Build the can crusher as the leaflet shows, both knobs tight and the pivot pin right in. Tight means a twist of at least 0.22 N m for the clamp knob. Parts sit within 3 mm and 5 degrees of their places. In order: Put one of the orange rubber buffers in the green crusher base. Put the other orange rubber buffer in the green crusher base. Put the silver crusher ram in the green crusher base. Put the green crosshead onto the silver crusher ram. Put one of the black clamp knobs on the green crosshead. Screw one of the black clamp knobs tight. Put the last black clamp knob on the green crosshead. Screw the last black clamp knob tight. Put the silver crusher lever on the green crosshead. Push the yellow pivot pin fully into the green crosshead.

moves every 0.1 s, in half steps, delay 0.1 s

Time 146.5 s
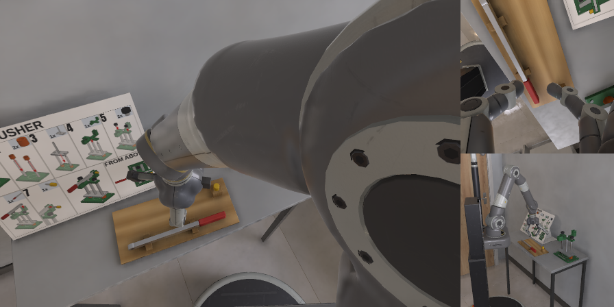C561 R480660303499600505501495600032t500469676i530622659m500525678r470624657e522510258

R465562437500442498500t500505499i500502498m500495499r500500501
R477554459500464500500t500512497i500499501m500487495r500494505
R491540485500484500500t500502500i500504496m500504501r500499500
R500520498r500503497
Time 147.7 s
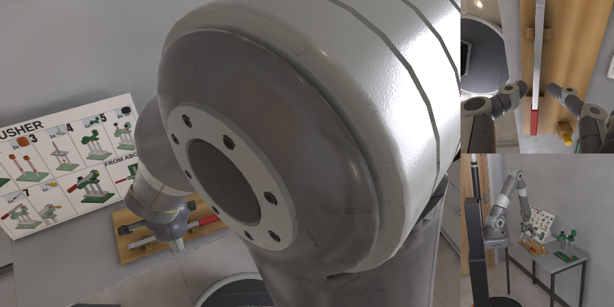C561 R474678292498600504464495593027t500474675i530625657m500524678r470625657e509518266

R500544502
R500528502
R502512500
hold
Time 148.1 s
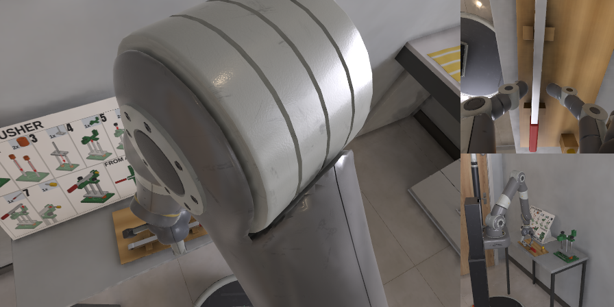C561 R474686293498600504464495593027t500474675i530625657m500524678r470625657e503524270

R502500498
Rt500502500m500497500
Rt500504500m500495500
Rm500495500
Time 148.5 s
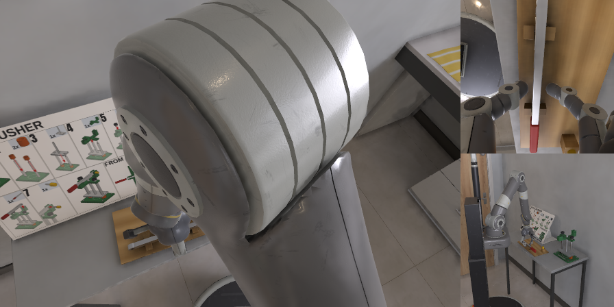C561 R474686292498600505464495593025t500475675i530625657m500523678r470625657e502524270

Rt500504500m500495500
Rt500504500m500495500
Rt500504500m500495500
Rt500504501m500495500
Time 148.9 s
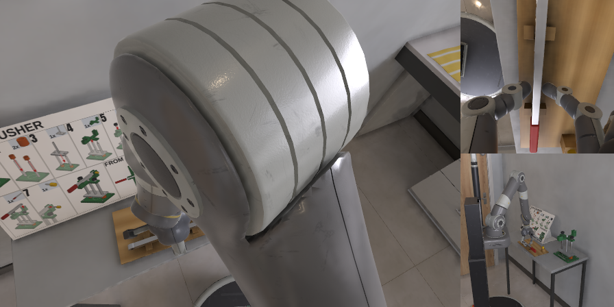C561 R474686292498600505464495593014t500479675i530625657m500517678r470625657e502524270

Rt500504501m500495500
Rt500504500m500499500
R500500500t500503498i500499501m500494497
Rt500512495i500494505m500480491r500497503
Rt500519490i500493506m500469483r500493506
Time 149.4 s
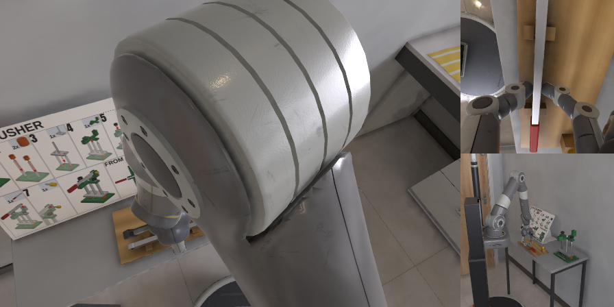C561 R474686292498600505464495593008t500482676i530625657m500514678r470625657e502524270

R500498500t500522489i500493506m500466481r500491508
R500484500t500522489i500492506r500492506
R500470500i500492506r500492506
R500462500i500492506r500493505
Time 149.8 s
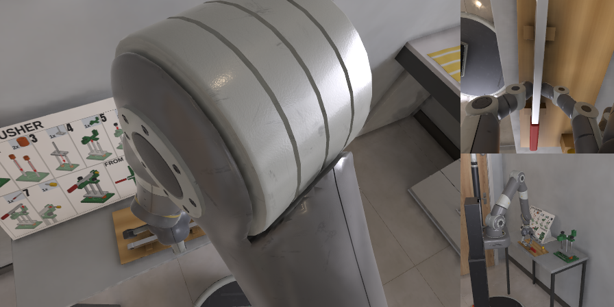C561 R474685292498600504464495593005t500484675i530616664m500512677r470616665e503523269

R500462500i500492505e532478487
R500474500i500492505e523486492
Re508496497
Ri500494503r500502499
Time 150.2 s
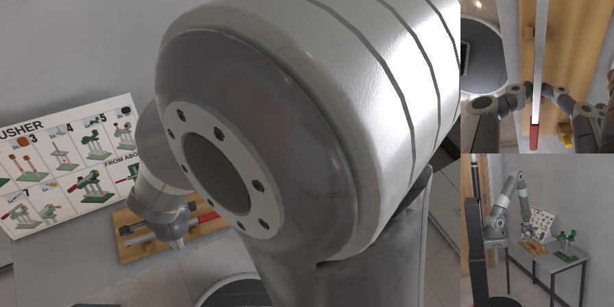C561 R474678292498600505464495593005t500484675i530606671m500512677r470606671e509519267

hold
R500496500i500496502
R502484502500504500500i500496502
R505466505500508500500
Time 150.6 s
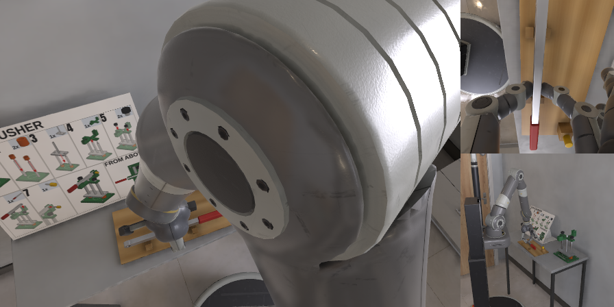C561 R474678292498600504464495593005t500484675i530600674m500512677r470608671e509519266

R513440516500514500500
R525420528500520500500i500497501
R540412546500528500500
R552414558498536500500
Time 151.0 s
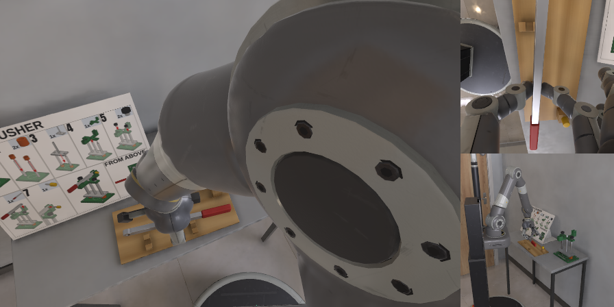C561 R477666296498600505474495596005t500484675i530596676m500512677r470608670e518512260

R558422568498544498500
R558432570498550498500
R556442568498552498500
R555450566500554498500
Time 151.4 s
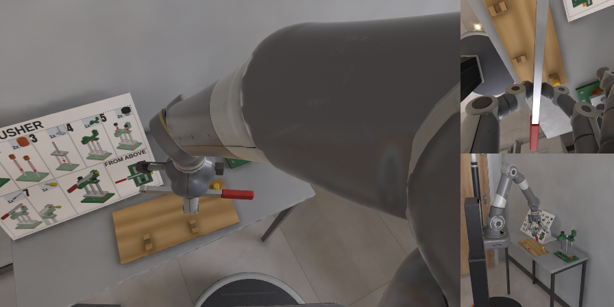C561 R489649310500600504506496600005t500484675i530595676m500512677r470608670e529507253

R555456566500554498500
R555458564500552498500
R555462566500552498500
R558462568502552498500
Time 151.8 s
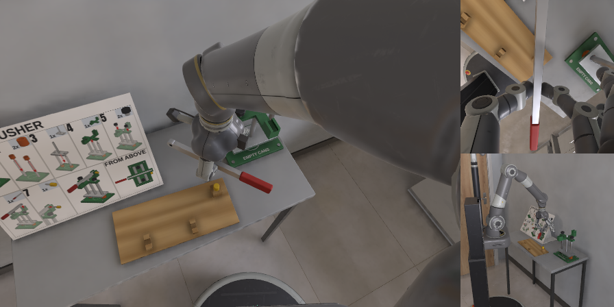C561 R501638324501600503545497589005t500484675i530595676m500512677r470608670e532506253

R563462575502550498500
R570462582502550498500
R575466587500544498500
R575472589502538500500
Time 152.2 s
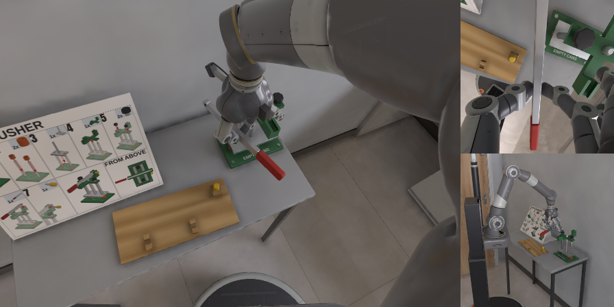C561 R515630341504600503576496565005t500484675i530595676m500512677r470608670e533508258

R571484584502530500500
R563496573502522498500
R540514546502512498500
R515526518502504500500
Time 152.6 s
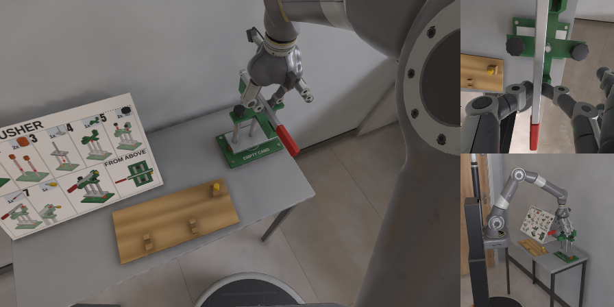C561 R531627359504600502590495544005t500484675i530595676m500512677r470608670e535514269

R502518502502502500500
hold
hold
R500506498497498496500
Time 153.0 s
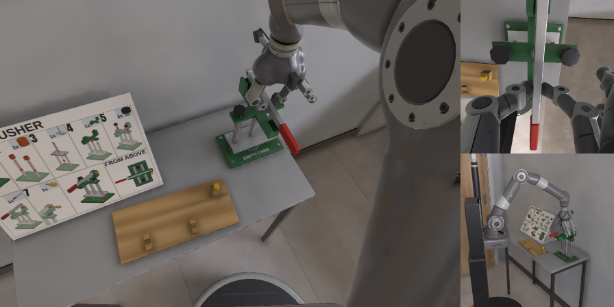C561 R533630361505600502591495542005t500484675i530595676m500512677r470608670e535515272

R500512498495498493500
R498512500495500495500
R496506499
R498502498
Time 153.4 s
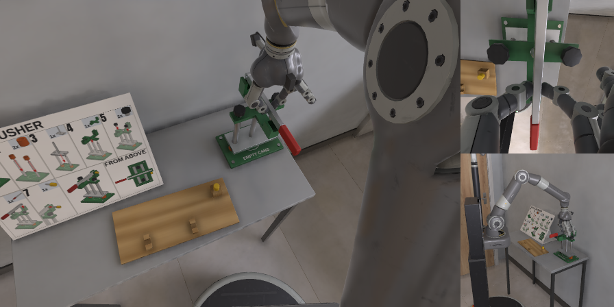C561 R533633361508600500590493543005t500484675i530595676m500512677r470608670e534517274

R498502498
R498504498
R498506498
R500508500
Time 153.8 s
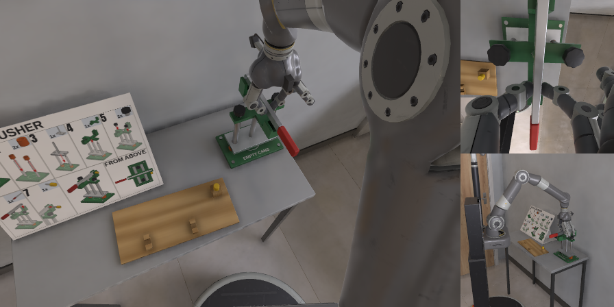C561 R532633361508600500590493542005t500484675i530595676m500512677r470608670e533517275

R502510500
R502512500
R500512500
R500514500
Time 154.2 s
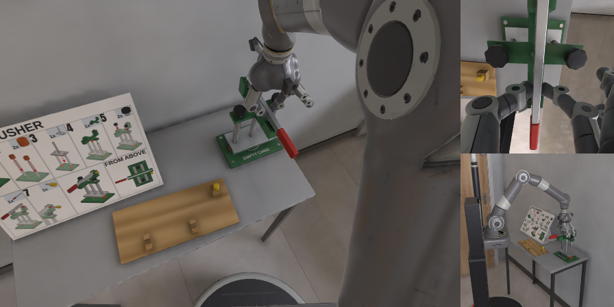C561 R532636361508600500590493542005t500484675i530595676m500512677r470608670e533518276

R500512500
R500506500
hold
hold
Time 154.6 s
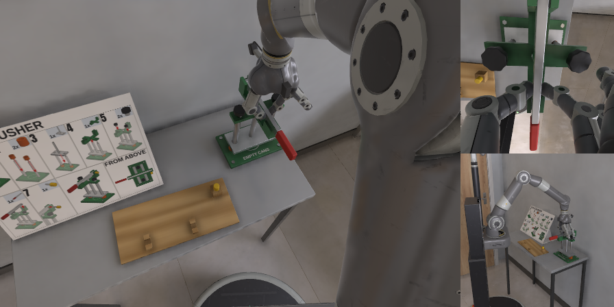C561 R532638361508600500590493542005t500484675i530595676m500512677r470608670e533518277

R500500500t500511495m500482492
Rt500499500m500499500
Rt500498500m500501500
Rt500498500m500502500
Rt500497500m500503500
Rt500492500i500509496m500509500r500505497
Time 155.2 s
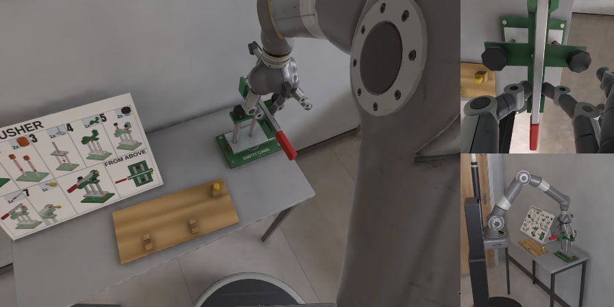C561 R532638361508600500590493542010t500481675i530595676m500515678r470608670e533518277

Rt500491500i500517491m500510500r500509494
Rt500494500i500517490r500507495
Ri500515490r500506495
Ri500514490m500501500r500508493
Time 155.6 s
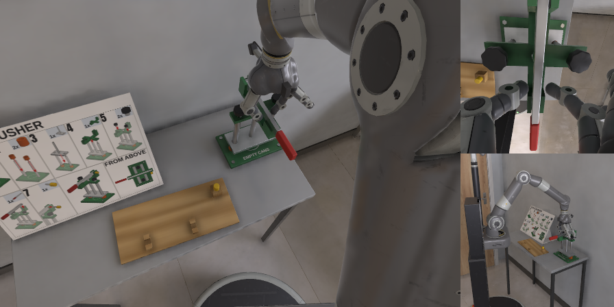C561 R532639361508600499590493542027t500474675i530609669m500524678r470615666e533518277

R500492500i500511492r500505496
R500476500
R491454493500494498500t500498500i500503497m500502500r500505496
R477434482500486498500r500505495
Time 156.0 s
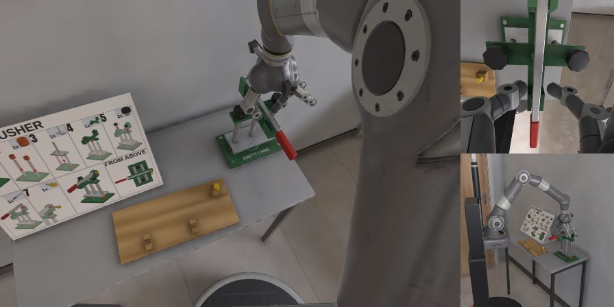C561 R532636361508600500590493542028t500473675i530623658m500525678r470620662e533518276

R455448459501472496500i500502498
R432488432502454489500i500504496r500504496
R422524422502438486500r500503497
R427542425499428484500r500503497
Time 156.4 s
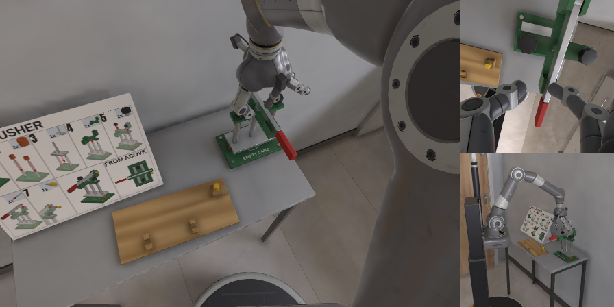C561 R523627352512599503579489561032t500471675i530622660m500527678r470620661e532512265

R438548433497424480500
R446550440496424478500r500503497
R448554444494424479500r500503497
R450558443492426477500r500506495
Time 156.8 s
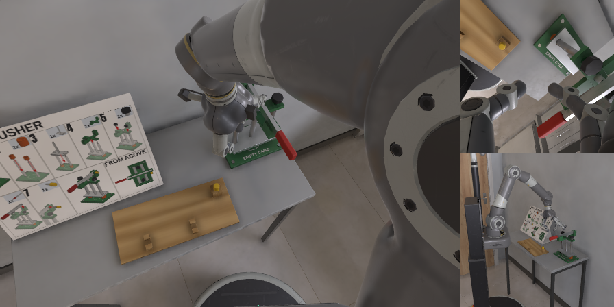C561 R509637337522597512531481593032t500471675i530622660m500527678r470619662e527510259

R450568443492428475500e460516517
R450584443490432473500r500505496e448526529
R460592452490444477500r500503497
R476592467493458483500
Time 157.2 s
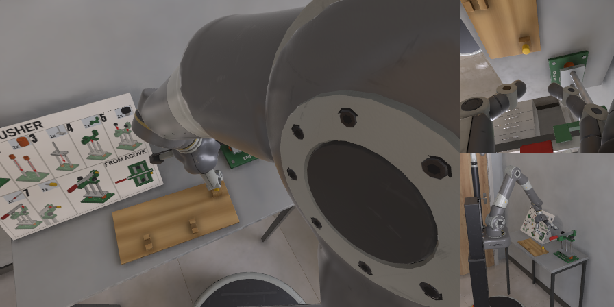C561 R498653325531593521473488596032t500471675i530622660m500527678r470623658e517513262

R495576483496474490500
R506552497497488496500
R509528505
hold
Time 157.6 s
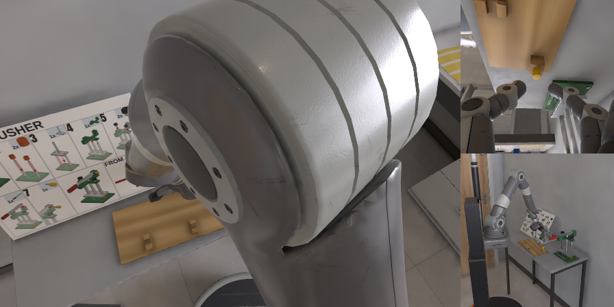C561 R495669321535590524451495587032t500471675i530622660m500527678r470625657e506521269

hold
R500498500
R500500500
R502506502
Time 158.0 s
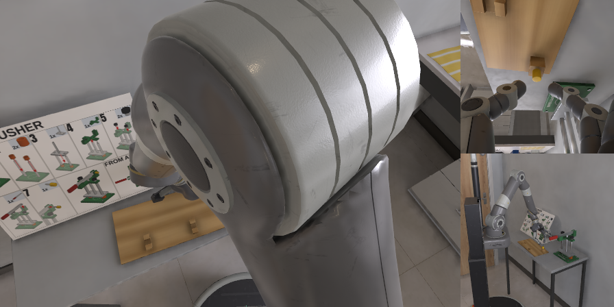C561 R496671321535591524451495587032t500471675i530622660m500527678r470625657e506522270

R507514505
R511526508
R516536512
R516534510
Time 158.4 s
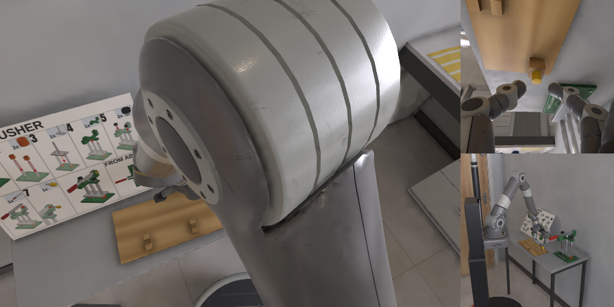C561 R497674322535591524452495587032t500471675i530622660m500527678r470625657e505524272

R511526506
R507514503
R502506502
hold
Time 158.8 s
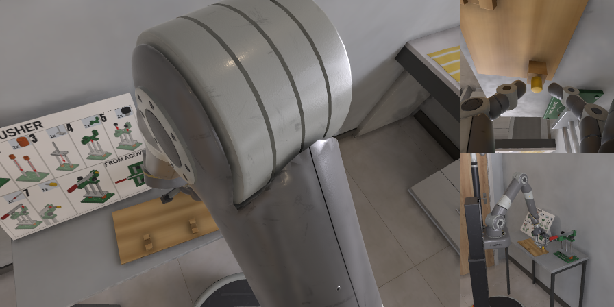C561 R500680324535591524452495587032t500471675i530622660m500527678r470625657e503527275

hold
Rt500504500i500503497m500495500
hold
Rm500495500
Rt500504501m500495500
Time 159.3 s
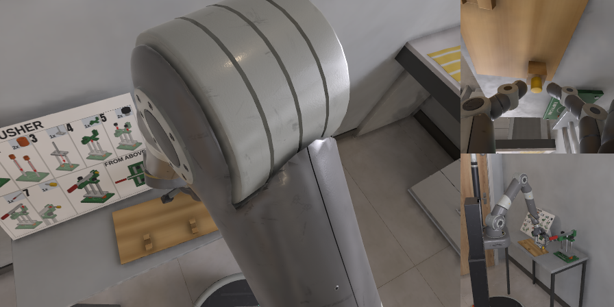C561 R500680324535591524452495587027t500473675i530621660m500524678r470625657e502528275

Rt500504501m500495500
Rt500504500m500495500
Rt500505500m500495500
Rt500505500m500495500
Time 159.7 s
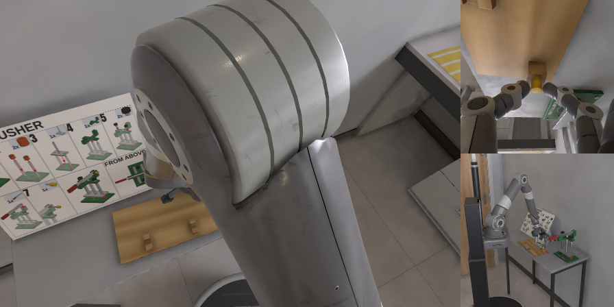C561 R500680324535591524452495587017t500478676i530621660m500518678r470625657e502528275

Rt500504499i500503497m500494498r500499501
Rt500512495i500500499m500481491r500494505
Rt500520490i500497503m500469483r500493506
Rt500522489i500494505m500466481r500492506
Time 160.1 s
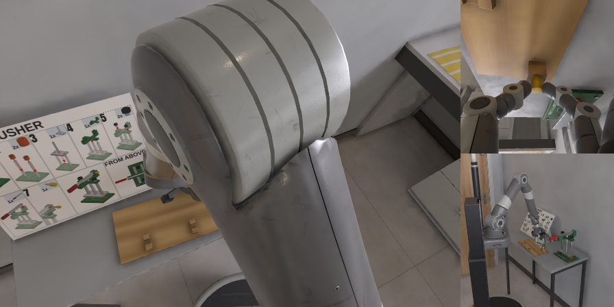C561 R500680324535591524452495587012t500480676i530620661m500516678r470623658e502527275

R500490500t500523490i500494505m500465482r500492506
R500476500t500522490i500493505r500492506
R502466500i500495504r500492505
R502462500i500496503m500465481r500492505
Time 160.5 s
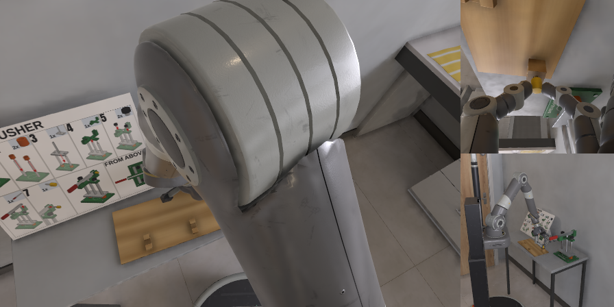C561 R500677324535591524452495587011t500481675i530612667m500515678r470613666e504526274

R500470500r500492505
Rr500492505
Rr500492505
hold
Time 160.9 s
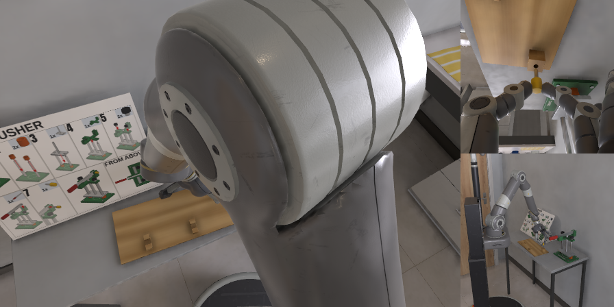C561 R500672324534591524452495587011t500481675i530608670m500515678r470603672e507522271

hold
R502482500500498502500
R502462502499494506500
R507434505498492512500
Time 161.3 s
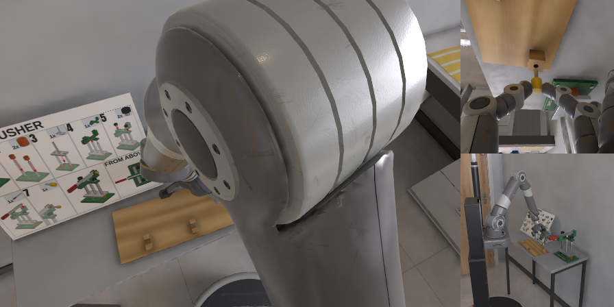C561 R500670324534591524451495587011t500481675i530608670m500515678r470598675e508521270

R512414512499490516500
R519406519498486523500
R525408526498484527500
R528420532498484527500
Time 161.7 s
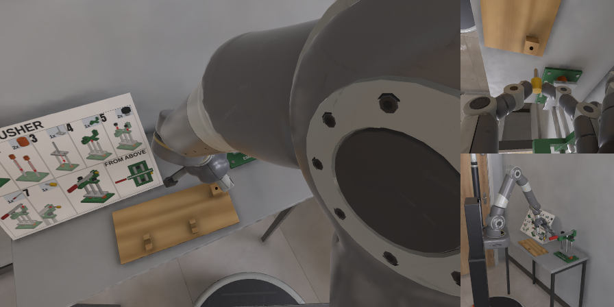C561 R502653326520594526445489583011t500481675i530608670m500515678r470598676e524510259

R528434532498486525500
R526446532498486523500
R526452532498486523500
R528458534500486524500
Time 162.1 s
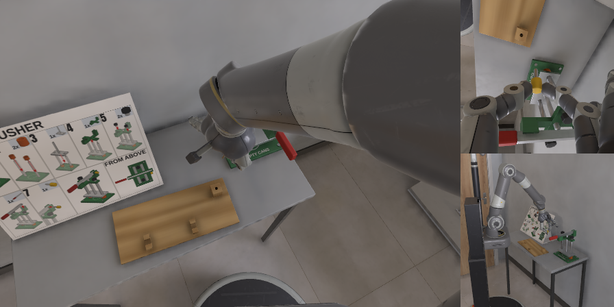C561 R507638333499597526438479576011t500481675i530608670m500515678r470598676e538505248

R528462534500484526500
R528464536502484526500
R529468538503484528500
R531470540503484530500
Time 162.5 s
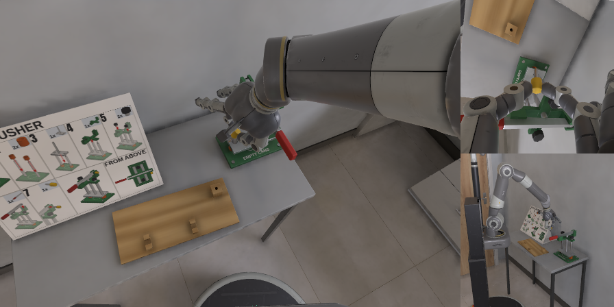C561 R513629340479594525434467568011t500481675i530608670m500515678r470598676e545504246

R535472543503482532500
R538472548504478536500
R539472554506478539500
R542476556507478541500
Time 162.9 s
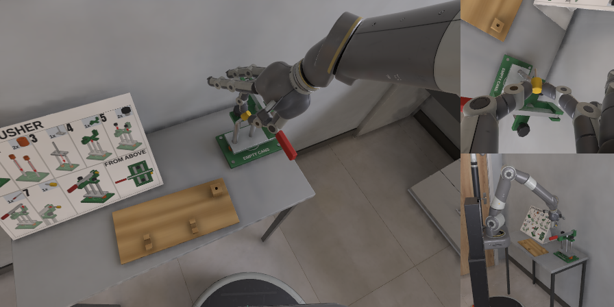C561 R519622349455586523435451557011t500481675i530608670m500515678r470598676e554506252

R542482556507480541500
R542486558508480539500
R545490562510480539500
R545492564511482541500
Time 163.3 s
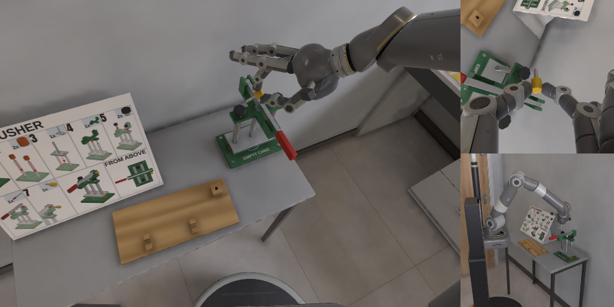C561 R528617361429568518444430544011t500481675i530608670m500515678r470598676e572516266

R543498564508484539500
R541504564508486537500
R537510565510488535500
R535518565509488531500
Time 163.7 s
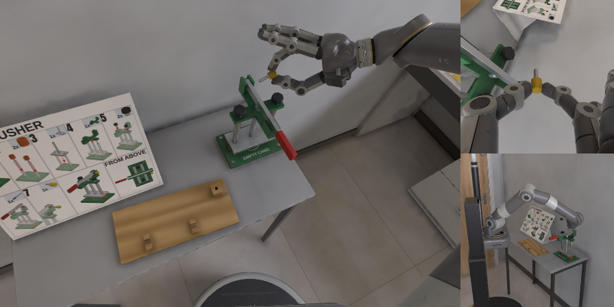C561 R537615375411544511461414532011t500481675i530608670m500515678r470598676e591537281

R535524565509490529500
R524536561508492527500
R511550553506494523500
R504558548506494521500
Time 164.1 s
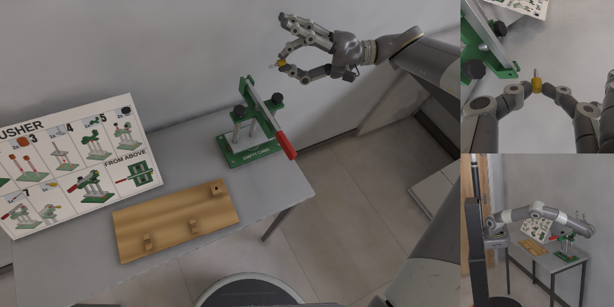C561 R544620389403523505478405523011t500481675i530608670m500515678r470598676e598565295

R492566536506496521500
R474578516506496521500
R466572502505496517500
R469552495504498512500
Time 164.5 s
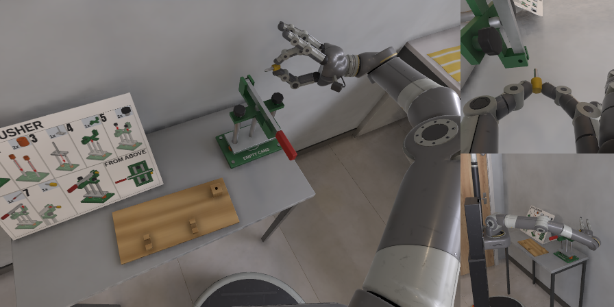C561 R542633396400508501493402518011t500481675i530608670m500515678r470598676e594592305

R481528493
R493512495
hold
hold
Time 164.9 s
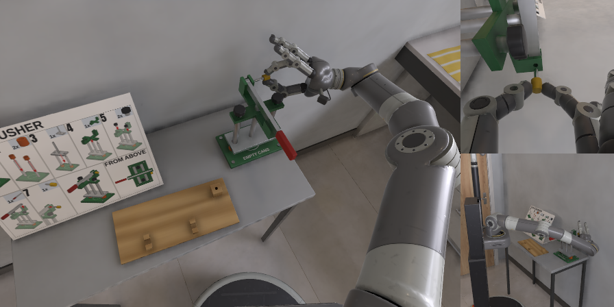C561 R538641395400502500498401516011t500481675i530608670m500515678r470598676e593599306

R500500500500500500500
R498500498
R493500495498500502500
R489500494499500504500
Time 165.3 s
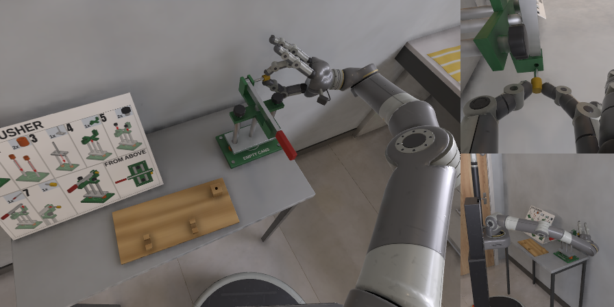C561 R537641395400502500498401516011t500481675i530608670m500515678r470598676e593599306

R489500494
R489500496
R489498496
R487500494
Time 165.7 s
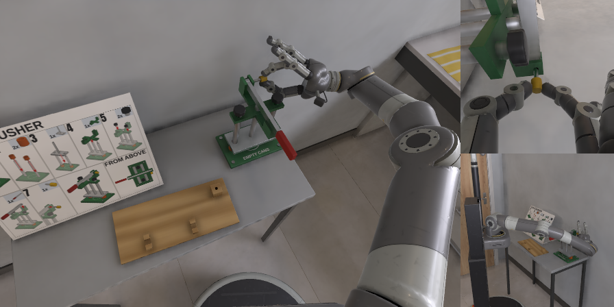C561 R535641394400500500500401516011t500481675i530608670m500515678r470598676e594598305

R489500494e498484500
R489500494
R485500494
R485500492
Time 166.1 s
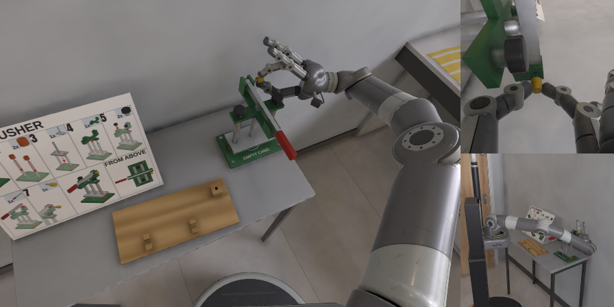C561 R532641393400500500500401516011t500481675i530608670m500515678r470598676e594595305

R487500494
R489498494
R491500495
R493500497
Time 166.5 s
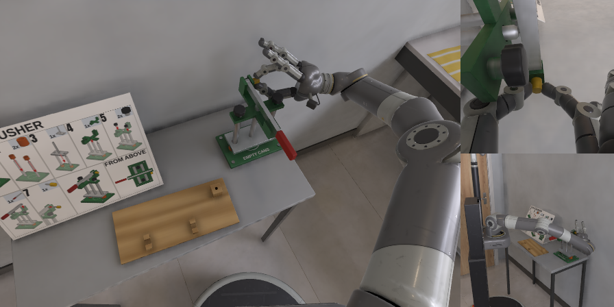C561 R529641391400500500500401516011t500481675i530608670m500515678r470598676e595593305

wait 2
R498500498
Rt500516494m500472487
Rt500506498m500490496
R498500498t500499500m500501500
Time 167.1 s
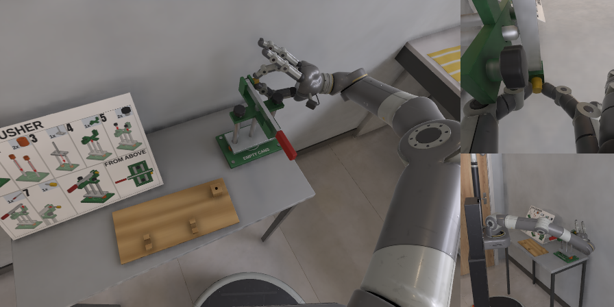C561 R529641391400501501499401516011t500481675i530608670m500516678r470598676e595592305

Rt500498500m500502500
Rt500496500m500502500
Rt500495500m500503499
Rt500491501i500508494m500507500r500513492
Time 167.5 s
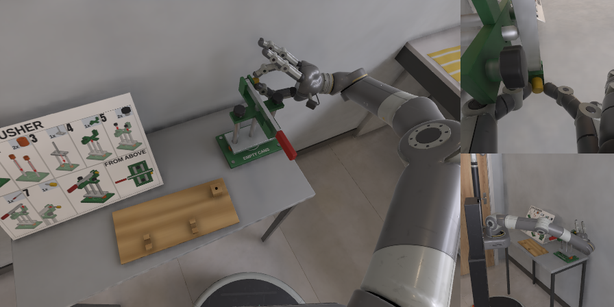C561 R529641391400501501499401516016t500480675i530608670m500519678r470598676e595592305

Rt500489501i500511492r500520487
Rt500489501i500508494r500520487
Rt500490502i500505496r500514489
R500502498t500487502i500505496m500505500r500508493
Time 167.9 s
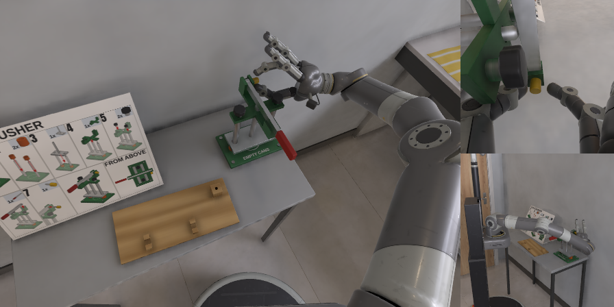C561 R529641391400501501499401516030t500472675i530615665m500525678r470618663e595592305

R510502498t500478501m500513500r500505496
R524500498t500476500i500505496m500514500
R551494500t500489500i500505495r500501499
R571488499t500501500i500505495
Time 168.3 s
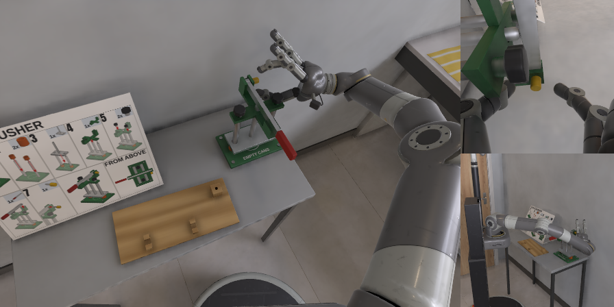C561 R533641391400501500500401516063t500451676i530620661m500538678r470625657e595593304

R575482500t500507500r500501499
R565480499r500504496
R549484500i500505496
R532488499
